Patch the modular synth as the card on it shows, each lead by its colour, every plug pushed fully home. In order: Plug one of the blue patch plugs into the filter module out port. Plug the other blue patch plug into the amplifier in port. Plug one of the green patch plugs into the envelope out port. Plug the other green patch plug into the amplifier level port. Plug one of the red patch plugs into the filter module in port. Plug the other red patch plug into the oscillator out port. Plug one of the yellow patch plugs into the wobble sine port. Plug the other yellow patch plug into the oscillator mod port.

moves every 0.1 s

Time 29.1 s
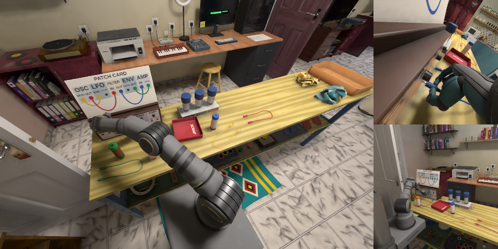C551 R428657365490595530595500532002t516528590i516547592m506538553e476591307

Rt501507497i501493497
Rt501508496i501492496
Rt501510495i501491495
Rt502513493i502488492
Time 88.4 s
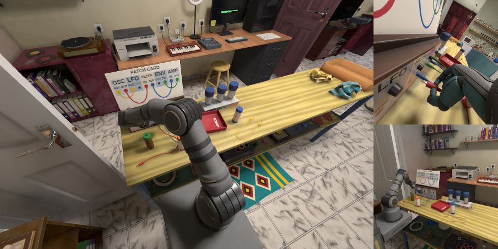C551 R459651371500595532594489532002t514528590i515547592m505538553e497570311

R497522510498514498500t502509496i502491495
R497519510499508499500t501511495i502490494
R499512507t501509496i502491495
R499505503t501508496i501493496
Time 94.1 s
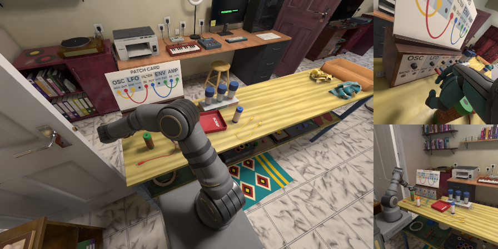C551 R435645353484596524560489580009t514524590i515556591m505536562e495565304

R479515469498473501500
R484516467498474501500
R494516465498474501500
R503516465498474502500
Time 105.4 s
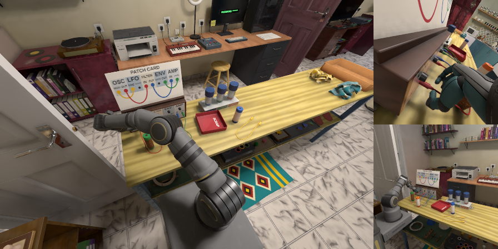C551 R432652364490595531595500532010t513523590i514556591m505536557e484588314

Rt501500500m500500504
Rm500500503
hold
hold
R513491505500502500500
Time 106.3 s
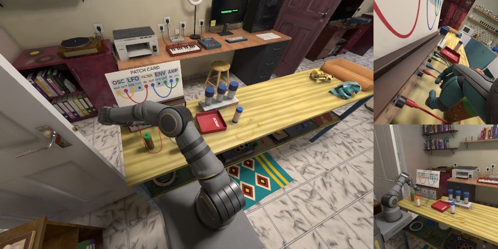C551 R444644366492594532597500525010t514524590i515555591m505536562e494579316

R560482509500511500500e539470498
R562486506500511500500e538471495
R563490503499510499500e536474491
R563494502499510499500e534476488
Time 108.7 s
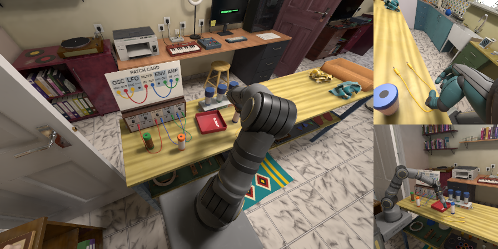C551 R583642370508594533585512448010t514524590i515555591m505536562e544557299

R554526516504510504500
R551529518504510504500e532533523
R546530518505509504500
R539528516505508504500
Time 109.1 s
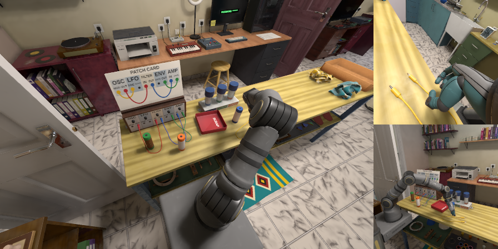C551 R603652376507593537576519438010t514524590i515555591m505536562e556568307

R530523514504507504500
R517514509
R507506504
R500501501501500500500
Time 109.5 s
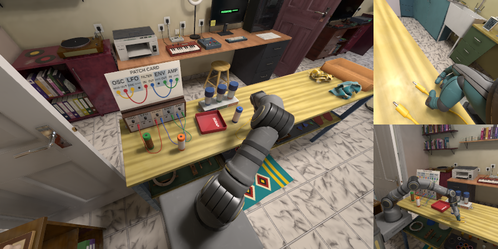C551 R611658380505592539571524434010t514524590i515555591m505536562e561577311

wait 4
R499499500
hold
hold
hold
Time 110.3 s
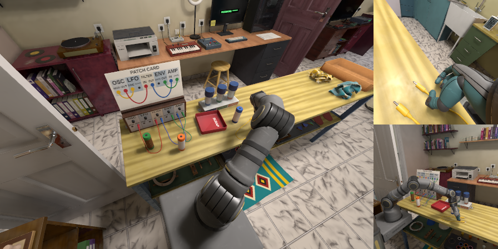C551 R611658380505592540572524435010t514524590i515555591m505536562e561576311

R501508506
R503516512499500499500
R505522514
R505522511
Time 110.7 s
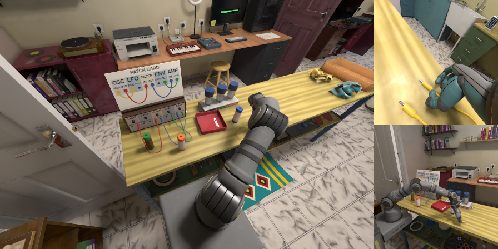C551 R612664383506592539572523434010t514524590i515555591m505536562e561581315

R504518507500499499500
R502513504
R501507502
hold
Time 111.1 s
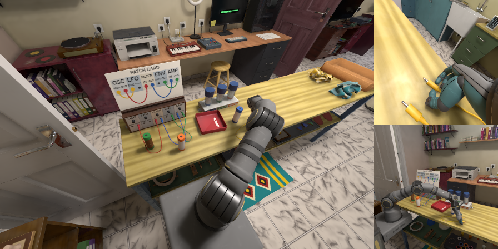C551 R613668385507592539572522435009t514524590i515554591m505536562e562586317

hold
Rt501502500i500499501
Rt500505500i500496501
hold
Ri500496501
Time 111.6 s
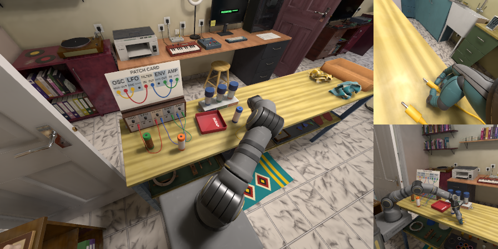C551 R614668385507592539572522435003t514528590i515551591m506536562e562586317

Rt500502500i500496500
Ri500495500
Rt500498500i500499500
Rt501502498i501497498m500500499
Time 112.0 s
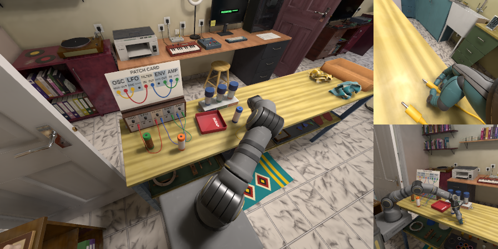C551 R613668385507592539572522435003t514527590i515549592m506536562e562586317

Rt501507496i501494496m500500497
Rt501508496i501493496
Rt501509497i501492497m500500497
R499499501m500500497
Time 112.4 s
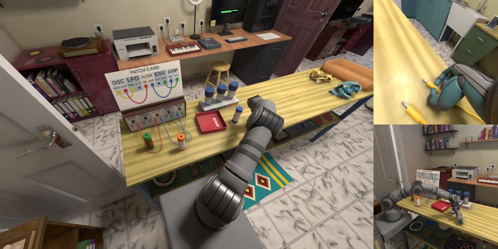C551 R613668385507592539572522435001t515529590i515548591m506536558e562586317

R499496501t501509496
R499488501m500500497
R499478500t501506497i501494497
R499470500t501503498i501496498m500500497e500487492
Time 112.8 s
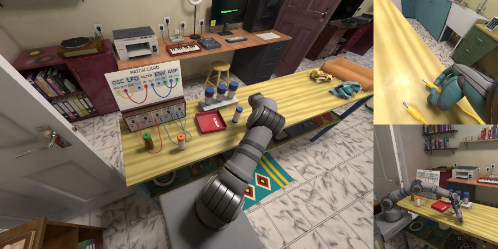C551 R613663385506592539572523435001t515529590i515548592m506536555e561584316

R499469500m500501498
R500478500
R500489500
hold
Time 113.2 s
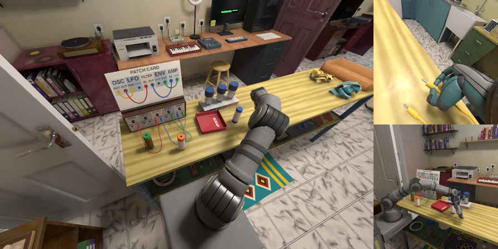C551 R613656385506592539572523435002t515528590i516548592m506537553e561581314

hold
hold
R497491500500499499500t500505498i501495497
R495482501500498498500t500506498
R493474501500497497500t500507497i501494497
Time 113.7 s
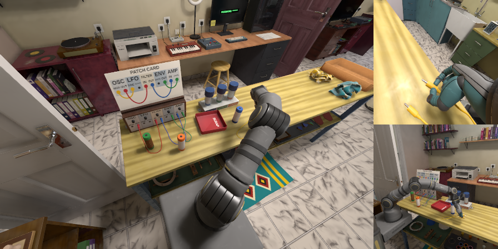C551 R612652385507592539574522436002t515528590i516548592m506537553e560579313

R492471501499496497500m500501499
R491467502499495497500
R490463502500495497500
R488457502500494496500
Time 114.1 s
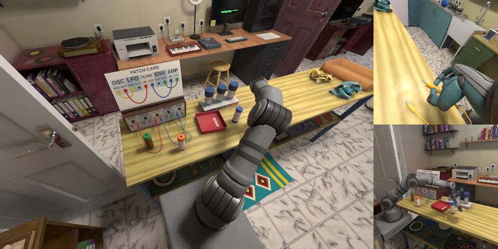C551 R609639386509591540578518441002t514528590i516548592m506538552e557572311

R487451502500493496500e489480486
R485445502500492495500e488479485
R485441503501492495500e487480485
R484440503501492494500e485481486
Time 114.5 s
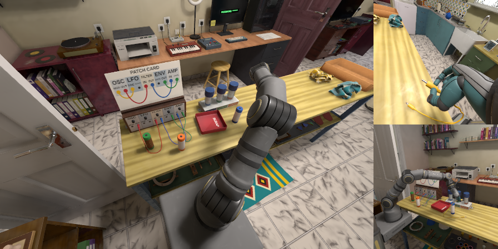C551 R604619387510591541585513449002t514528590i516548592m506538552e552564305

R484441502501492494500e486484487
R485443501501492495500
R486446500501493495500
R487450500501493496500t502508497i501492496
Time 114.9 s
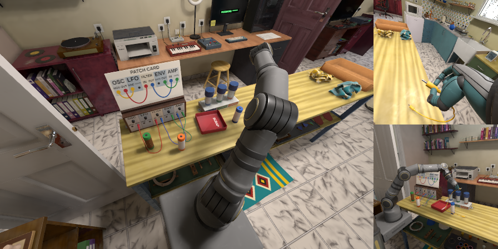C551 R598598387513589543590508458002t514529590i516548592m506538552e547559301

R488454499501494496500t502509496i501491495
R489458498501494496500t502511495i502490494
R489462497501495496500t502512494i503489493
R490466496502495497500t502513493i503487492
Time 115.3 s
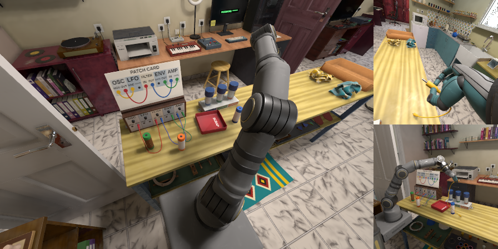C551 R594582386514588546593504465001t515529590i515548592m506538552e543556297

R491470495502496497500t501509496i501491495
R492474494502497498500t501506497i502494496
R491476493501497498500
R489478494501497498500
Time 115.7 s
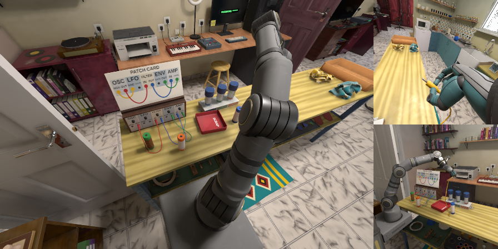C551 R591572384514586548595502469002t515529590i517548592m506538552e540553294

R486478495502496498500
R482477497502496499500
R478476498502495499500
R474474499502494499500
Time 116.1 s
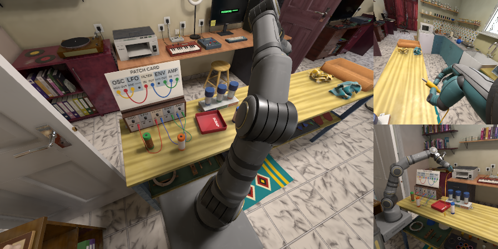C551 R585565382513585551596501474002t515529590i517548592m506538552e537551291

R470473500502494499500
R465471502503493499500
R461471504503492499500
R457470505503491499500
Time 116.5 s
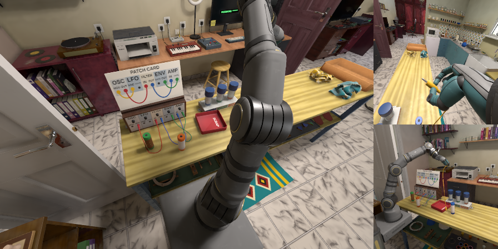C551 R573554383510583555598500482002t515529590i517548592m506538552e534550289

R453470505502490500500
R449471505502489500500
R446473504502489500500
R444476503503488500500
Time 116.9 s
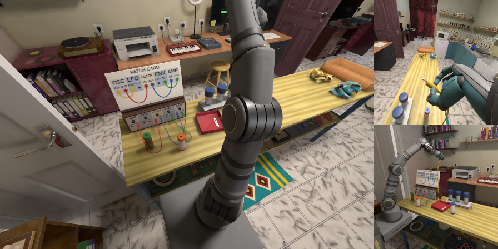C551 R551542385502581558600500497002t515529590i517548592m506538552e530551292

R443479501502488500500
R442482499502487500500
R441485497502487501500
R441489495502487501500e490501503
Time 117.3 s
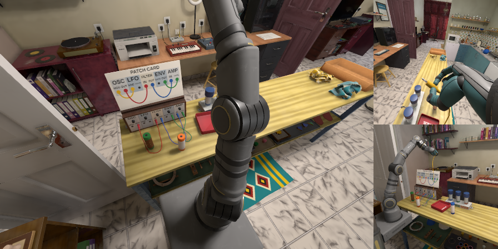C551 R529536384491579560599500514002t515529590i517548592m506538552e526551293

R440492493501487501500e490501503
R440495491501487500500
R439497489500486500500
R441499484500486500500
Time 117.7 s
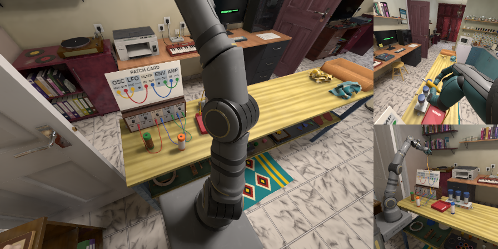C551 R506534380481579559595500531002t515529590i517548592m506538552e521551293

R443500481500486501500
R445501477500487500500
R447501474499487500500
R449501470499487500500
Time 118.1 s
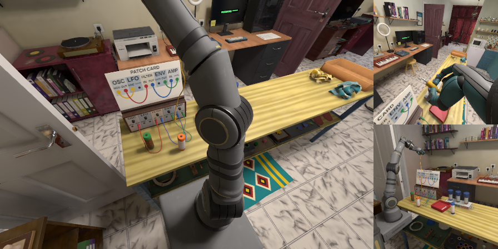C551 R485534371472579554589500546002t515529590i517548592m506538552e518550290

R452501467498487500500
R455503464498488500500
R457505462498489499500
R460509461498491499500
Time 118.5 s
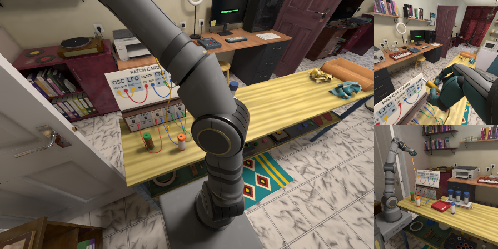C551 R467536357465580548581500559002t515529590i517548592m506538552e516549285

R463513462498493499500
R466518463497494500500
R468523466497496500500
R470528469497497500500t502507497i500493497
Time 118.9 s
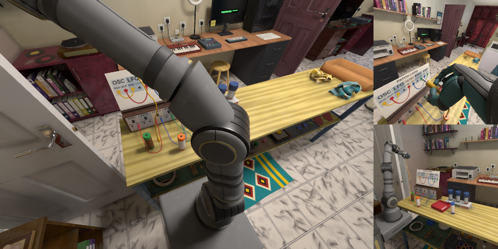C551 R454543343462582544577501564002t515529590i517548592m506538552e515549281

R471533474497499500500t502506497
R475538480497500500500t502507497
R480543485496501500500t501506497i500494497
R486548491496502500500t501508496i501493496
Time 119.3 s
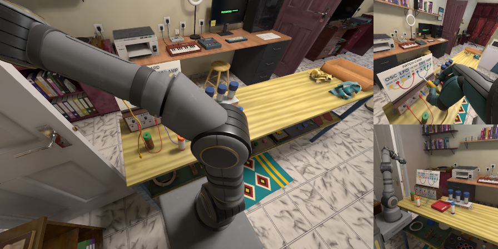C551 R445558336463584541577503564002t516528591i515547592m506538552e514548279

R491551496495502501500t501510495i502492495e504499500
R496554503495503501500t501511494i502490494
R500555508494503501500t501512494i501489493
R504556512493503500500t502513493i501487492
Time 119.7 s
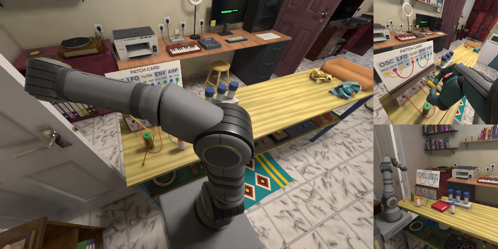C551 R443579336464586537579508561001t516529590i518547592m506538552e515548279

R507555516493502500500t502514492i501487491
R512554521493502500500i501487491
R515553524492502500500i503488492
R518553527492502500500
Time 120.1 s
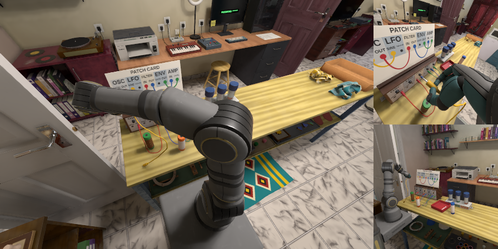C551 R447599343465589529581513557001t516529590i515547592m506538552e516549282

R518553529492502500500
R517552531492503500500
R513551531491504500500
R508549531492506501500
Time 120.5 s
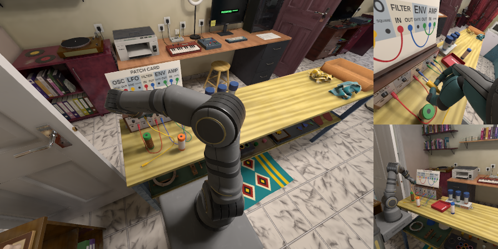C551 R453619354466592521583519552001t516529590i515547592m506538552e516551291

R504547529493507501500e494520542
R502543526493507501500
R501539523494506501500
R499534520495506502500t501512493i503489493
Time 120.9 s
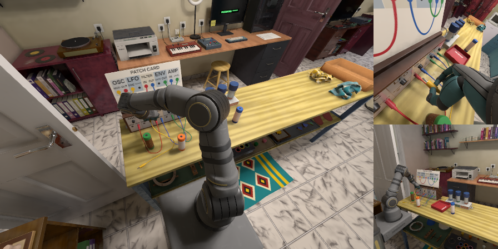C551 R454635364466593516587524543001t516529590i515547592m506538552e513559306

R497530517496505502500t500511494i502490494
R495526513496505502500t500509495i502492495
R494522510497505501500t500506497i501494497
R492517507497505501500
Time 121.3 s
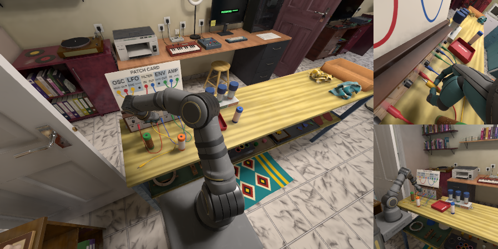C551 R451645368466593514589528535002t515529590i516548592m506538552e509566313

R492513505498504501500
R495508503499503501500
hold
R500500500
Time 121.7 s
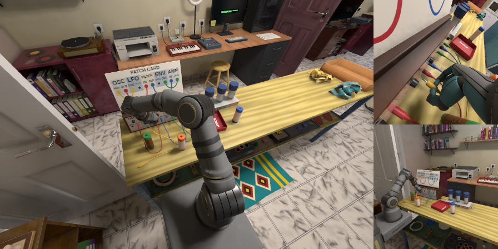C551 R450648369465593514590529532002t515529590i515548592m506538552e506570315

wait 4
R501499500
R502499500
hold
hold
hold
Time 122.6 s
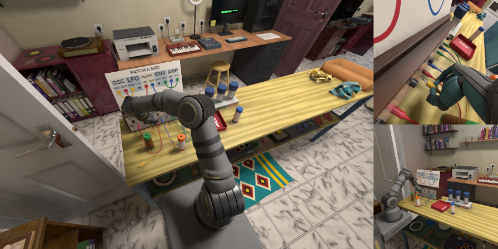C551 R450648369465593514590529532002t515529590i515548592m506538552e507569315

R493506498500498500500
R487512496501496501500
R482517495501495501500
R484518496502495501500e492511506
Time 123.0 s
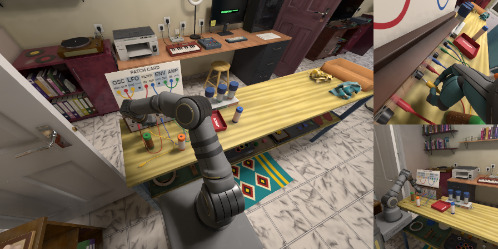C551 R446651368464592513589529536002t515529590i515548592m506538552e504571316

R487516498502495501500
R492514499
R496508499
R499503500500499500500
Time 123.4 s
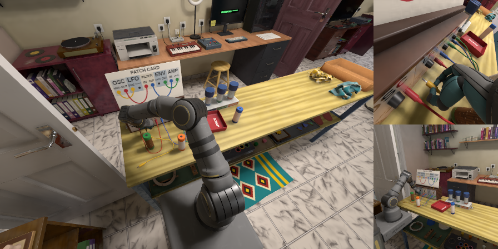C551 R442657367463592513587529540002t515529590i515548592m506538552e502575318

hold
hold
hold
R500499502
R499499504
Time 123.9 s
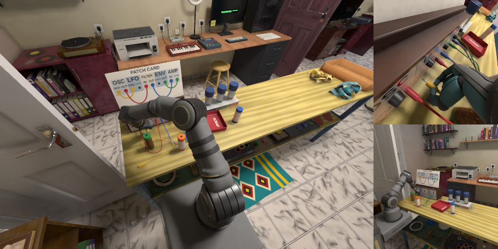C551 R442657367463592513587529541002t515529590i515548592m506538552e502575318

R498499505
R499499505
R499499505
R499499505
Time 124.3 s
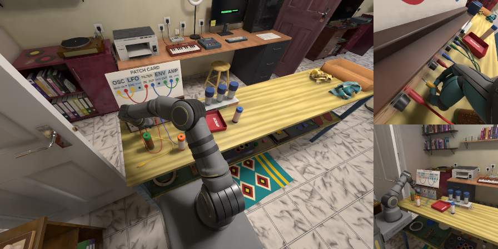C551 R441657369463592512587529541002t515529590i515548592m506538552e501576318

R499499504
hold
hold
hold
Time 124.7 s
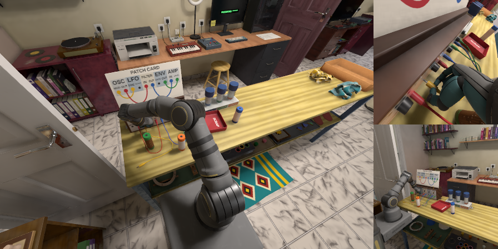C551 R441657370463592513587529541002t515529590i515548592m506538552e501577319

R499500501t500508496i502492495
R498500502t500509496i502491495
R497499504i502491494
R497499506t501511495i502489493
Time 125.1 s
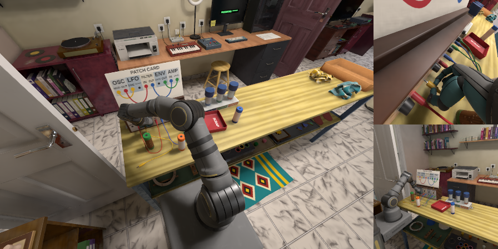C551 R440657371463592513587529540001t514529590i516548592m506538552e500577319

R496499508t502512493i502487491
R496500508t502514492i503485490
R496500509t503516491i504484489
R496500510t503517490i504482487
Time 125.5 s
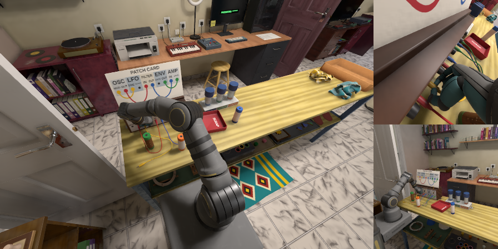C551 R439657373463592512587529540001t513530590i515548592m506538552e499579320

R496500510t504518489i504482486
R496500509
Ri504482487
Rt503514492i503485491
R498499505t501505498i501494498
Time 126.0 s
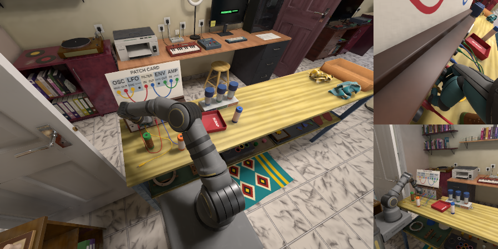C551 R439657374463592512587529540001t512530590i515548592m506538552e498580320

R499498502t500499500i500501500
R501498499t501498500
R502499496t501498500i500502500
R505495491t501497500i500502500
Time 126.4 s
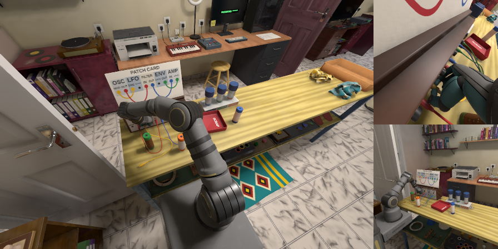C551 R439657373463592513587529541004t513528590i515550592m506538552e499578319

R509490488t500495500i499506499m500499502
R511485486t501497500m500499505
R511486487m500498506
R508491491t501499501i500501500m500499506
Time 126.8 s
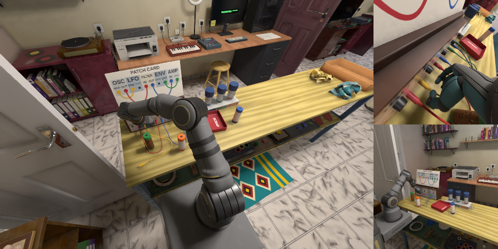C551 R442652368463592513586529541009t514524590i514556591m506537557e503572316

R504496496m500500505
hold
hold
R493493492501496499500
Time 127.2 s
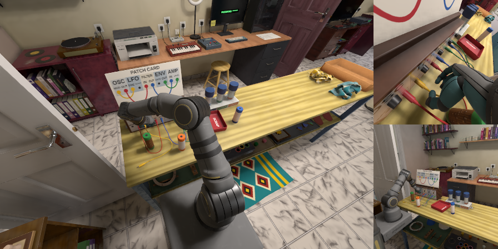C551 R443651367463592513587529541010t514523591i514556592m506537562e504571316

R486487484501492499500m500500501e498496495
R480483477502485498500
R479484476502480497500
R478487475503477497500
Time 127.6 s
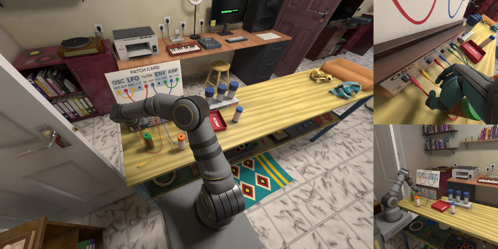C551 R437646360464593509579526555010t514523591i514556592m506537562e503569313

R479489474503476497500
R480494472504475497500
R480498471504475498500
R481504471504476498500
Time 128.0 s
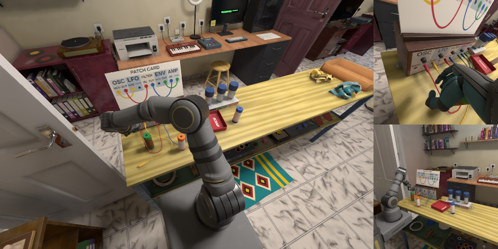C551 R429644349466594502559520578010t514523591i514556592m506537562e502565309

R483509471504476498500e499498496
R487513471504476499500
R492515472504476499500
R500516472504476500500
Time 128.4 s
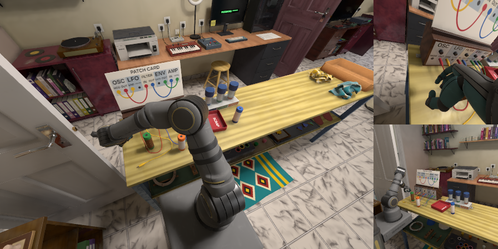C551 R424647339468595497536515592010t514523591i514556592m506537562e502564307

R508516473504476500500
R517515475504476500500
R523513478504475500500
R528511481504475501500e521483485
